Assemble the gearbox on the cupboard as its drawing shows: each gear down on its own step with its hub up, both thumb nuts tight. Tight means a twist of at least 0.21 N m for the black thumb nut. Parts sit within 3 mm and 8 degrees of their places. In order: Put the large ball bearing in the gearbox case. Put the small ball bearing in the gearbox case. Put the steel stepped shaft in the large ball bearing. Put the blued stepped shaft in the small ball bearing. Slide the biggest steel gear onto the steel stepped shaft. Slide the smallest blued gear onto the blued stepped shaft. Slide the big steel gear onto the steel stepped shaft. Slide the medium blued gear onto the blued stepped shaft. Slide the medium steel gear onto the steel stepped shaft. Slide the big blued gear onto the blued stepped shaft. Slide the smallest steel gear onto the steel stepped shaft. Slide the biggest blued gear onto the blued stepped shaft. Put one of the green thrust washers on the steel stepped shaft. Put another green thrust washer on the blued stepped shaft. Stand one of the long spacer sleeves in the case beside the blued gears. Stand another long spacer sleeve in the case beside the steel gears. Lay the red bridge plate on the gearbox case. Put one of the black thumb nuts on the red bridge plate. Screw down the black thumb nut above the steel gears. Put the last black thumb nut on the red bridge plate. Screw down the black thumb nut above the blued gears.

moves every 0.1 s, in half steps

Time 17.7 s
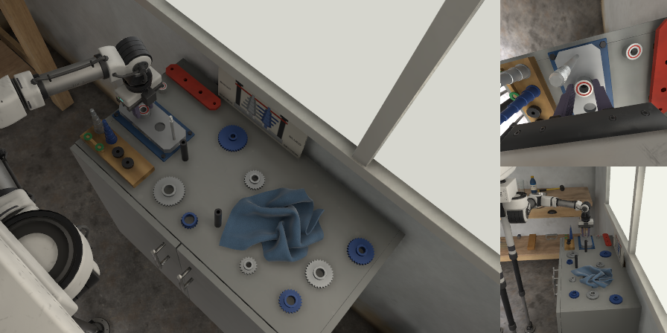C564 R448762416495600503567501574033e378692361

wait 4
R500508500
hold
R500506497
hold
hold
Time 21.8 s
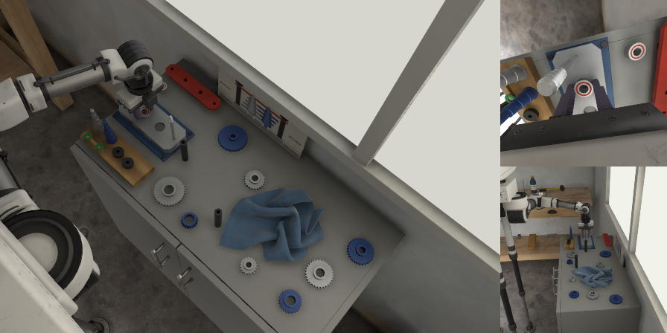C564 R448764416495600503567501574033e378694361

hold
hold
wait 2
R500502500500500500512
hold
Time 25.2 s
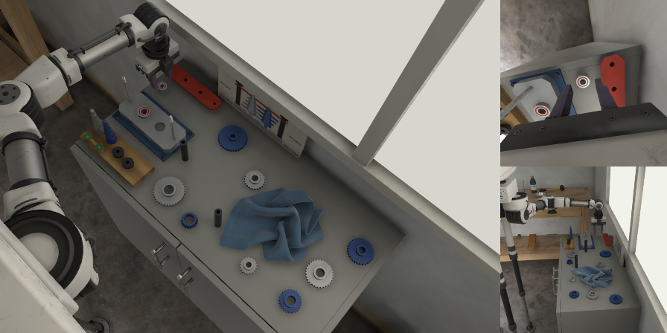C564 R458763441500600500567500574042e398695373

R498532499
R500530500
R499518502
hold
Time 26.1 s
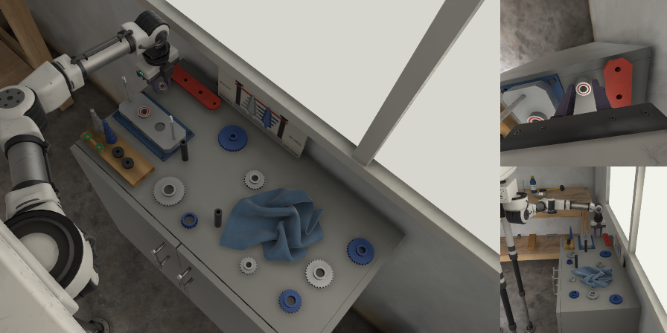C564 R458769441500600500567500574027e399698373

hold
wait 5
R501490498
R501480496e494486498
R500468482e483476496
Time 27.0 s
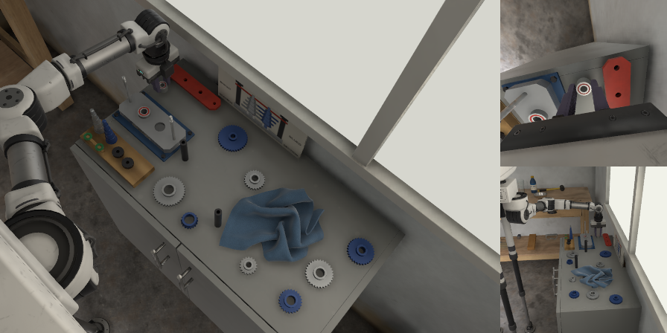C564 R458767441500600500567500574027e398697373

R500460463
R502460436
R506460416
R507466403
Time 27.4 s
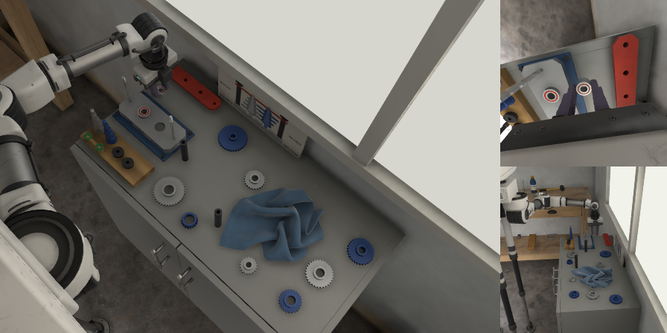C564 R458759429500600501567500574027e389693369

R505472402e452488470
R506484407e458488472
R505494420
R504510446
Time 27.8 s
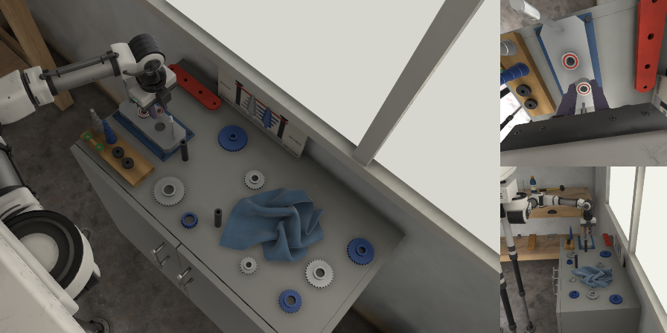C564 R459755410500600501567500574027e381691363

R501520472
R501522490
R500518497
R501512498
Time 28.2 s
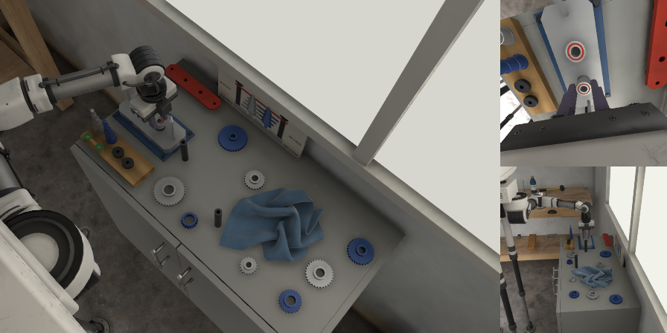C564 R459759406500600500567500574027e380694362

R500506500
R502502501
hold
hold
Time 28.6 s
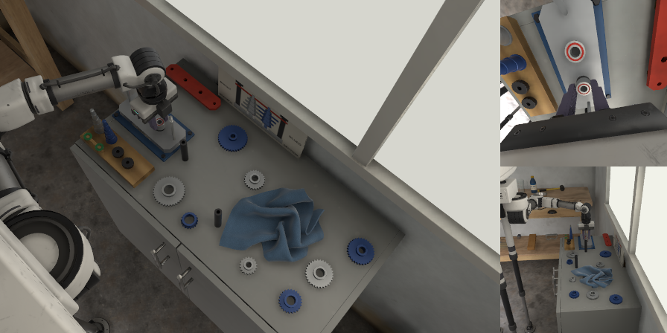C564 R459760406500600500567500574027e380694362

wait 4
R498500499
R497502500
R497506500
R499510502
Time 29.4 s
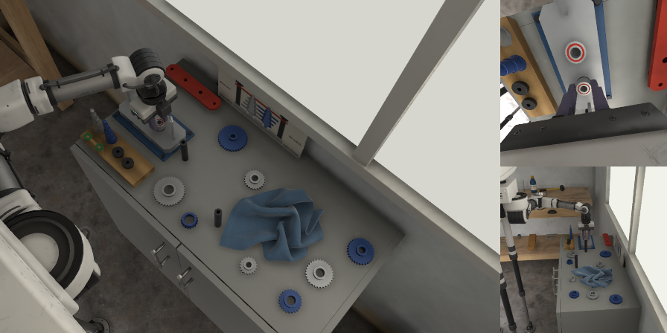C564 R459760406500600500567500574027e379694362

R500512500
R500510500
R500510500
R500510500
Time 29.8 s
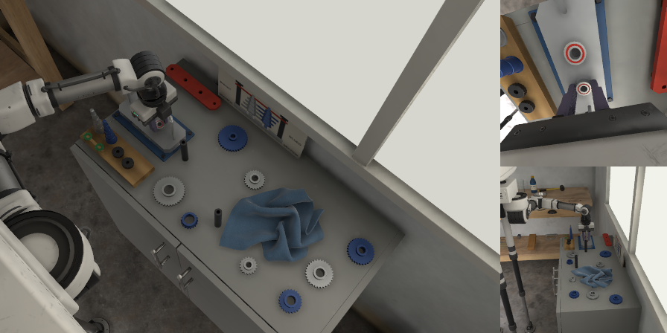C564 R459763406500600500567500574027e380696362

R500510500
hold
hold
R500502500500500500512
hold
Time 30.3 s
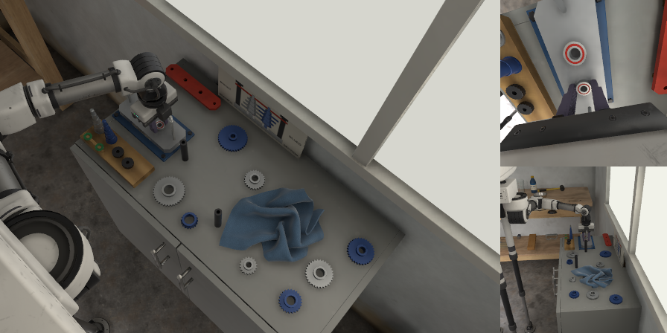C564 R459764406500600500567500574027e380696362

hold
hold
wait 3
R500490500
R498478499
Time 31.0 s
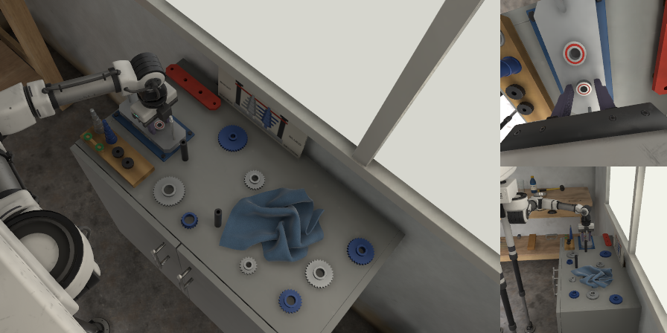C564 R459764406500600500567500574039e380696362

R490466499
R477458499500500500497
R454448498e468468475
R433442495e457464464
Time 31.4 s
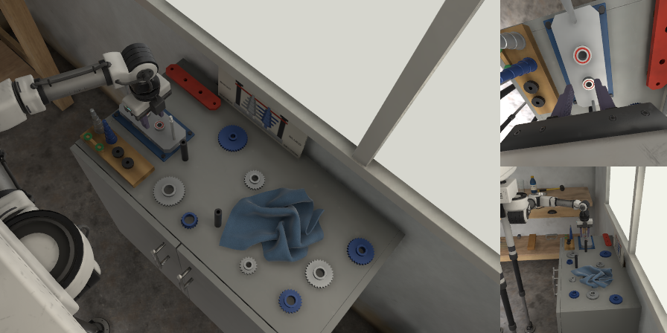C564 R456756406500600500568500574039e376692359

R420440495e449466451
R415442495500500500495e449468449
R413442494e452468446
R413446494e458474448
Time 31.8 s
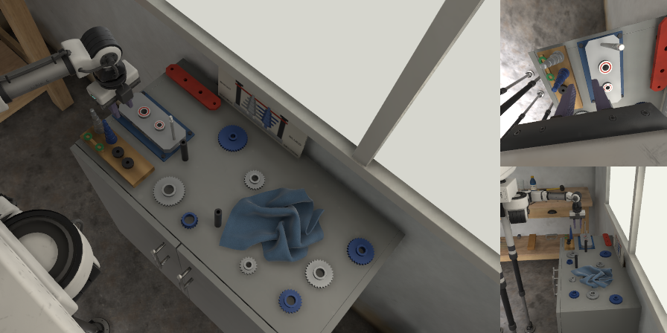C564 R436743405500600500567499574031e365685348

R419448496
R427464496
R447486497
R467504498499500502497
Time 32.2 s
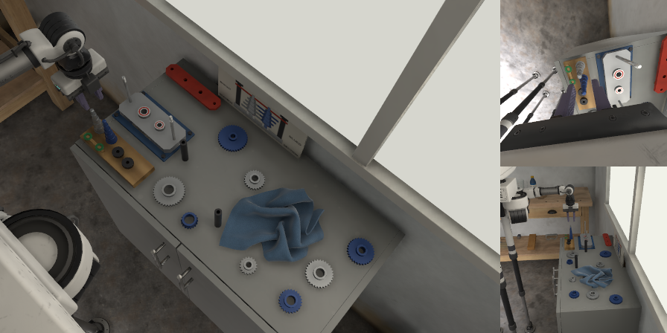C564 R423735404500600501567499574031e358682339

R486518498500500500497
R494522500500500500500
R500514500
hold
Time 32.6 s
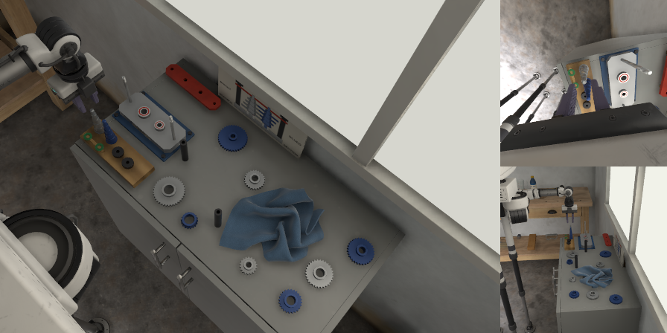C564 R420738404500600500568500574028e358684338

hold
R500500500
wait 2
R500514500
R500528500
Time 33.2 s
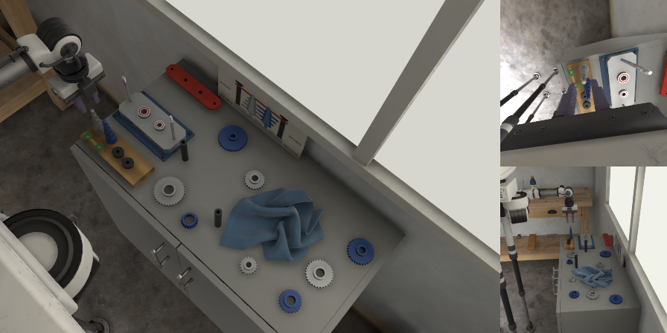C564 R420739404500600500568500574028e358684338

R500546500
R503556500
R503550500
R502536501
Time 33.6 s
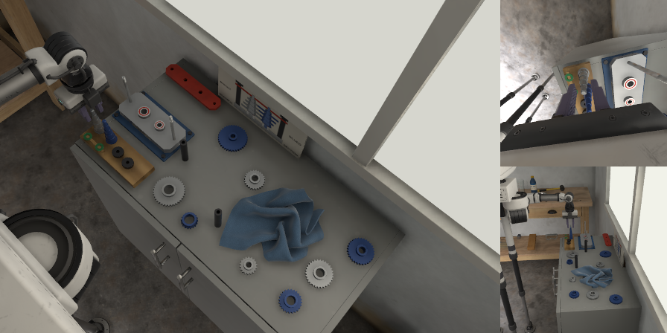C564 R420749404500600500568500574028e358690338

R500518500
hold
hold
R500500500500500500472
hold
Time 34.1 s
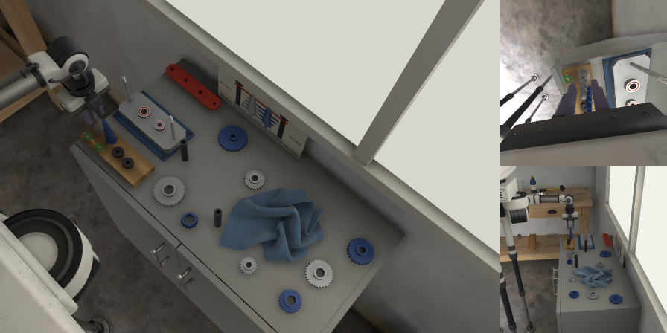C564 R420752404500600500568500574028e358691338

hold
hold
hold
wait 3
R500490500
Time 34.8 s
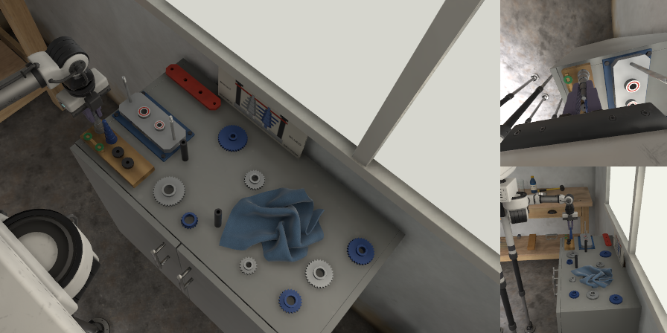C564 R420752404500600500568500574012e358691338

R500478500
R500464500
R506458502
R523454510
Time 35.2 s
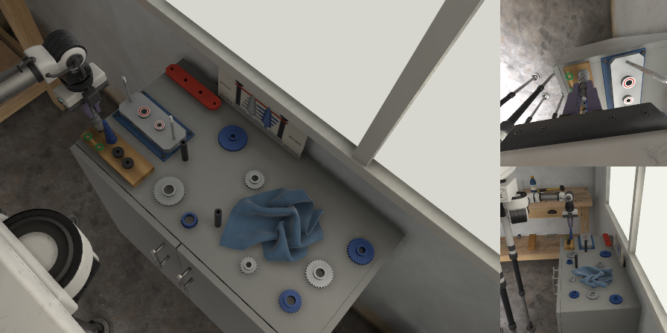C564 R420747404500600500567500574012e358689338

R544454519
R567462529
R582472536
R590484540
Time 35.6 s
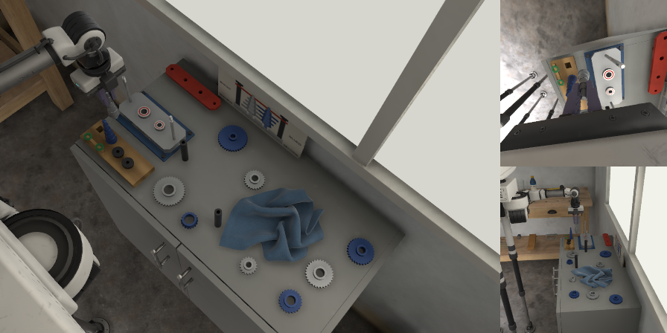C564 R433738410500600500568500574012e366685349

R585492536e559490566
R564504526500500500500
R543512518
R521516510
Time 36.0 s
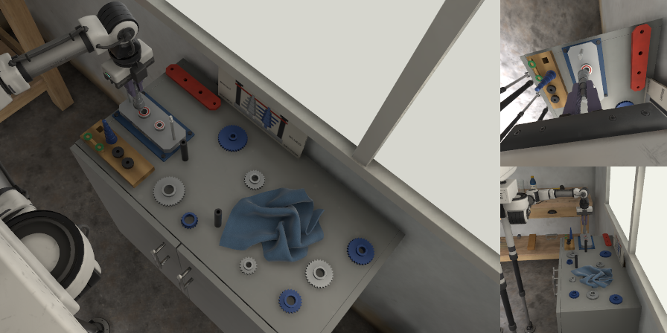C564 R447738416500600500568501574012e376685360

R506516502
R499510502
R500506500
R500502500
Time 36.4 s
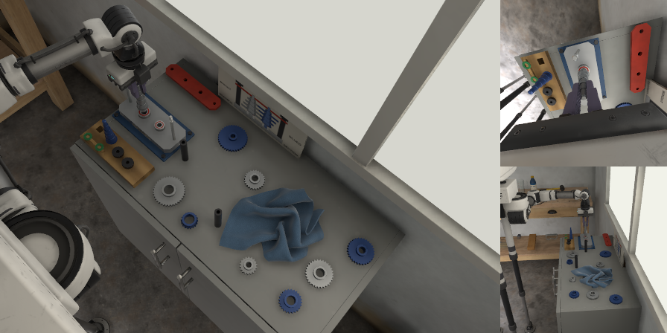C564 R448741416500600500568500574012e376686360

hold
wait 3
R500500500
R499502502
R499504502
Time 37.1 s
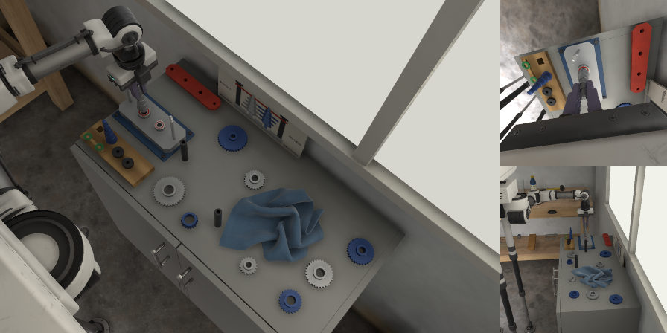C564 R448741416500600500568500574012e376687360

R499506502
R500510500
R500510500
R500510500
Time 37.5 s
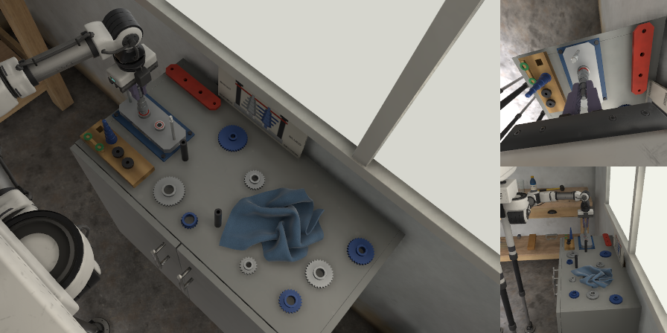C564 R448743416500600500568500574012e376688360

R500508500
R500508500
R500508500
R500510500
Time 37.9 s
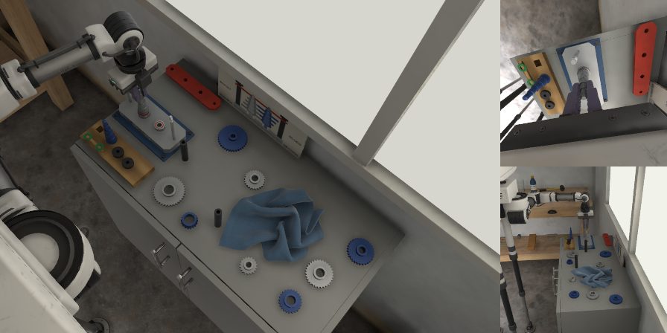C564 R448746416500600500568500574012e377689360

R500510500
R500508500
hold
hold
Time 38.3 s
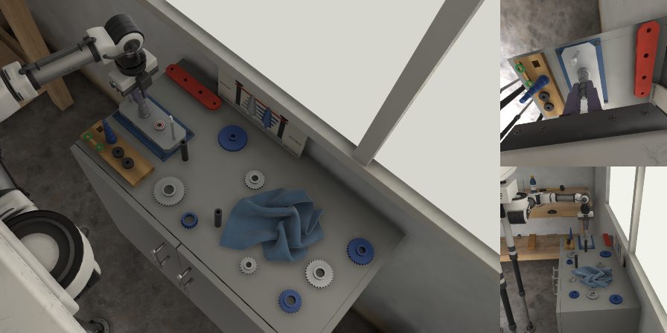C564 R448747416500600500568500574012e377690360

R500500500500500500513
hold
hold
hold
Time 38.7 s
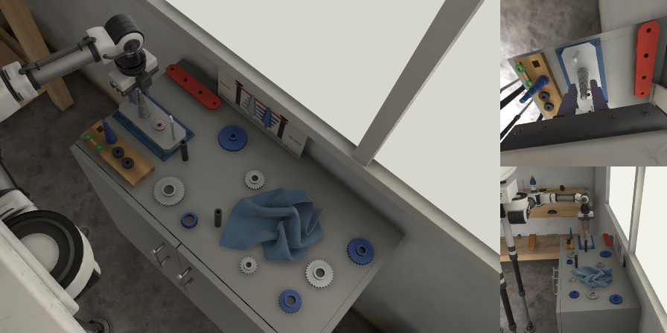C564 R448747416500600500568500574025e377690360

hold
hold
R498488499e497486500
R498472499
R501452498
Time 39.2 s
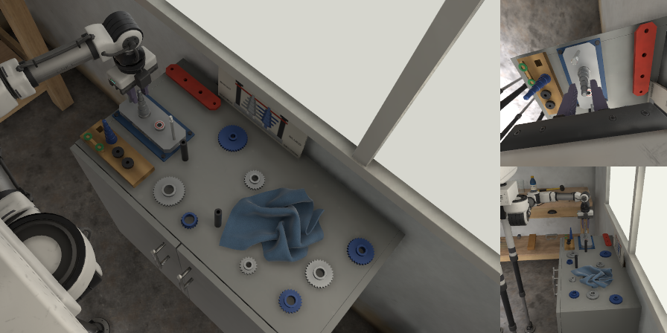C564 R448744416500600500568500574025e376688360

R500438497
R494448492
R483462483
R462474462e462484465
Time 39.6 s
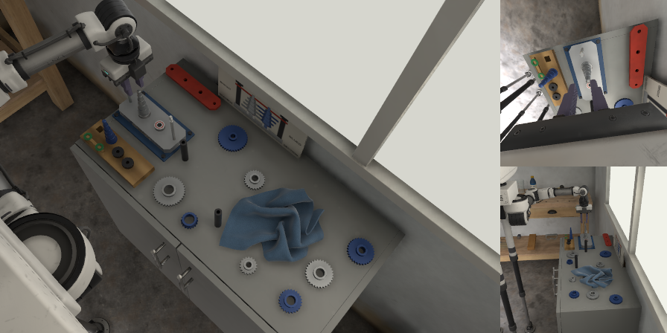C564 R445734414500600500567500574025e375684359

R443482441500500500504e443490441
R429494429e433496424
R431506427
R446512446
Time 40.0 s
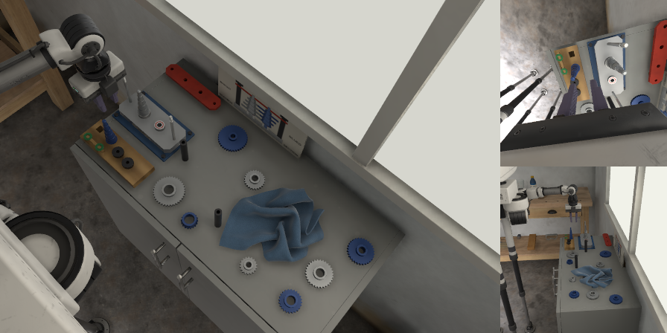C564 R431733400500600501568500574027e362683345

R466526463
R483530483
R494528495
R500516500
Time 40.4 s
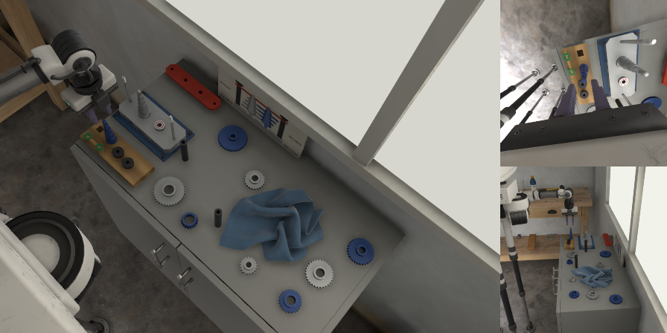C564 R428738396500600500568500574029e358687339

hold
R500500500
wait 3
R500512500
R500528500
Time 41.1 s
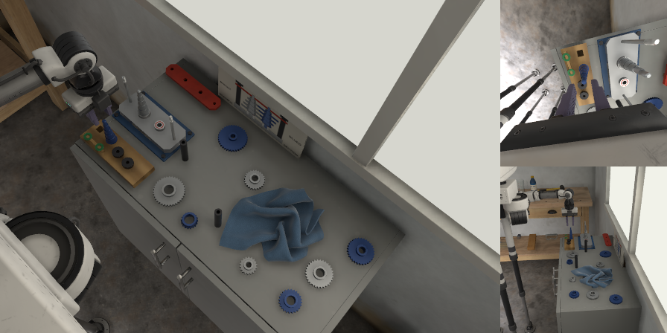C564 R428740396500600500568500574029e358687339

R502546501e498520496
R502556501e498522496
R500550500e498522496
R500536500e498520496
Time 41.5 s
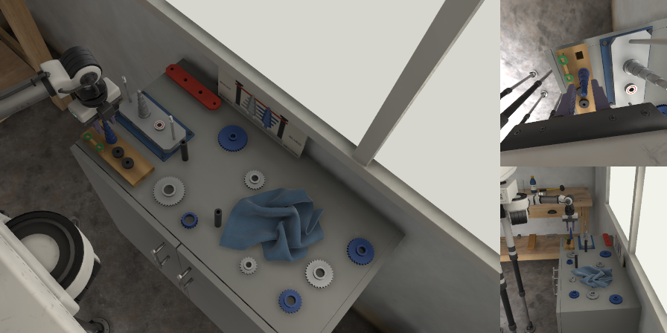C564 R428750396500600500568500574029e358692338

R500516503e500506500
hold
hold
R500498500500500500471
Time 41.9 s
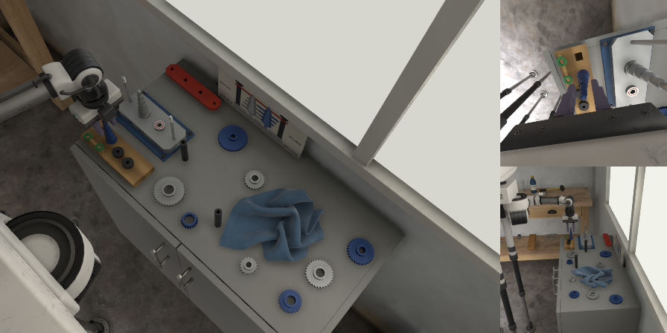C564 R428752397500600500568500574029e358693339

hold
hold
hold
hold
hold
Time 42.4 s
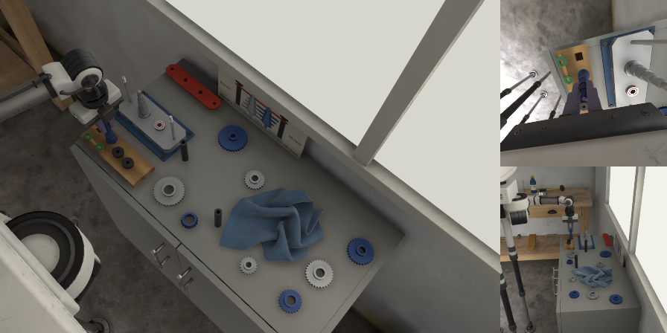C564 R428752397500600500568500574012e358693338

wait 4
R500488500
R501476498
R501464498
R504458501
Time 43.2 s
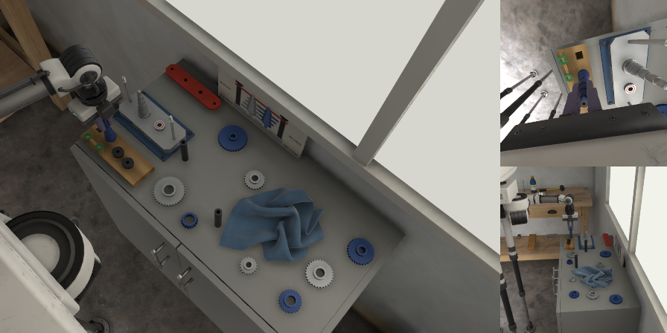C564 R428748396500600500568500574012e358691339

R525452508
R549454516
R574462524e543474563
R590474530e557476575
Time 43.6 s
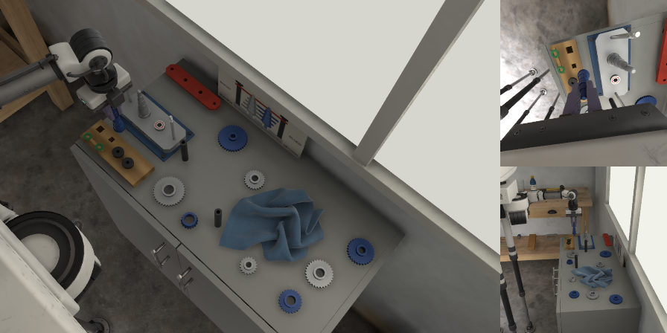C564 R435739399500600500568500574012e364687347

R597484531
R593492530
R570504523
R547514516
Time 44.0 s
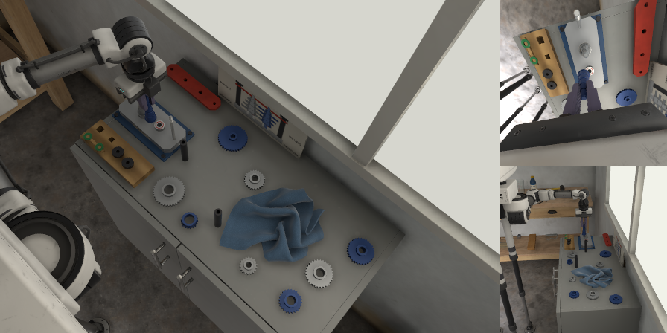C564 R456737405499600500568501574012e377685361

R523518507
R509516502
R500512500
R500506500
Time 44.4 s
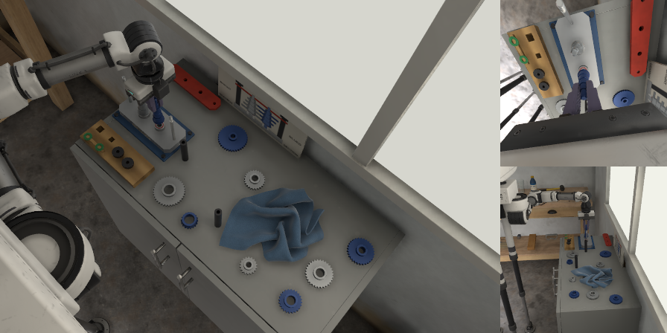C564 R459741406500600500567500574012e379687363

R500502500
hold
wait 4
R498502499
R498504499
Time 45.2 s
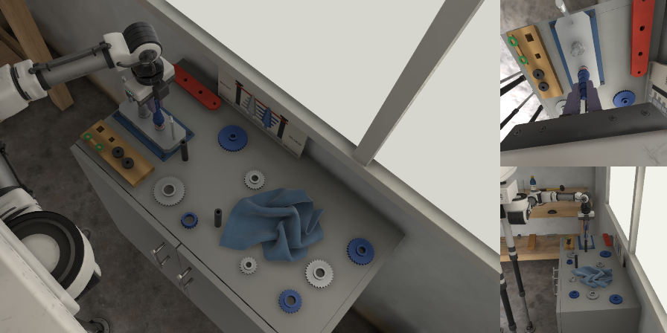C564 R459741406500600500568500574012e379688363

R498508499e498498499
R500510500e500498500
R500510500
R500510500
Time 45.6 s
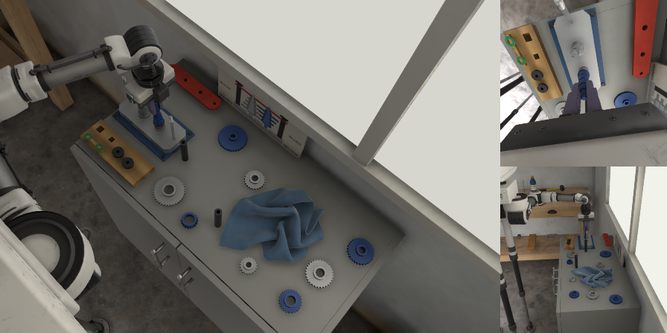C564 R459744406500600500568500574012e379688362

R500510500
R500510500
R500510500
R500510500
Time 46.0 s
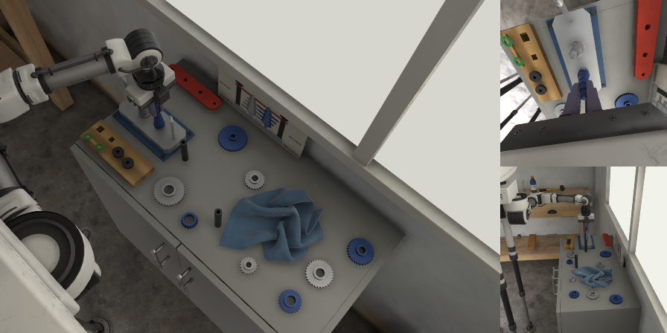C564 R459746406500600500568500574012e379689362

R500510500
R500508500
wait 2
R500502500500500500513
hold
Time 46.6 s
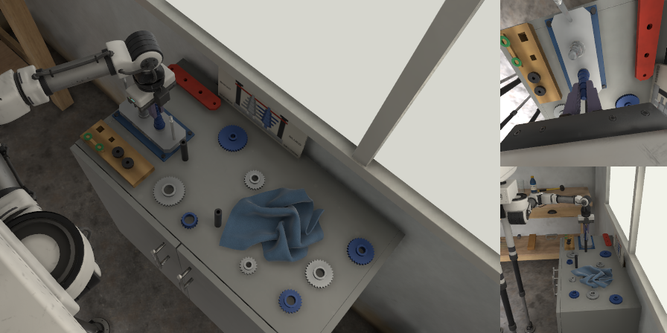C564 R459747406500600500568500574012e379690362

hold
hold
hold
hold
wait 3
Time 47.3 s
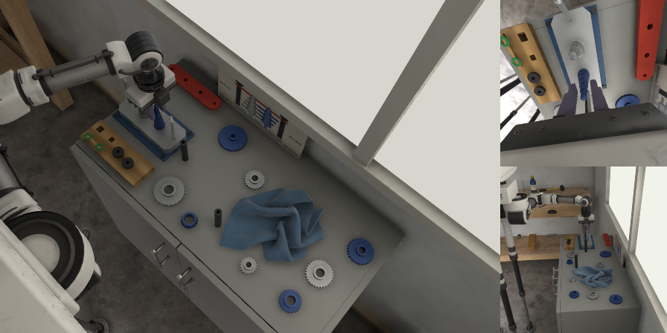C564 R459748406500600500568500574025e379690362

R500488500
R500472500
R500452500
R498442499e500464503
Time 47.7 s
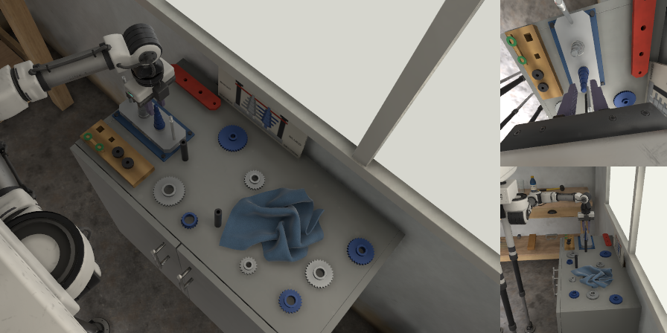C564 R459740406500600500568500574025e379688362

R500442497
R502452491
R507466474
R511478454500500500509
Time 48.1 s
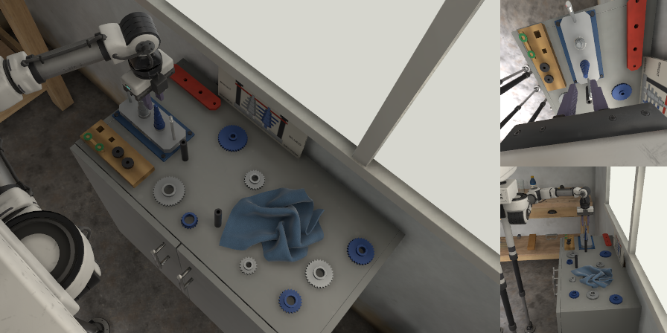C564 R460731402500600500567500574025e379682362

R514502428
R517526412500500500515e485510487
R518544408e485518490
R521552408498500499523
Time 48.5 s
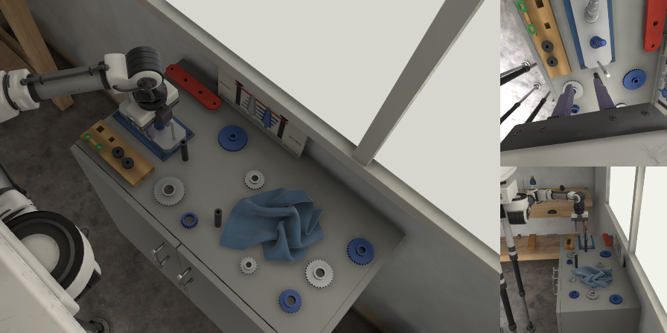C564 R463737384500600501568500574045e376684360

R520556409
R519562413e501526498
R517570422e503532500
R515574434e509538502
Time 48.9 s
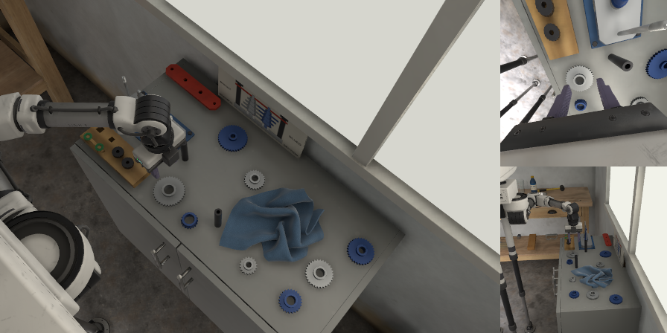C564 R466751367500600500568500574048e375691359

R510568458
R504558480500500500500
R501542493
R500530497
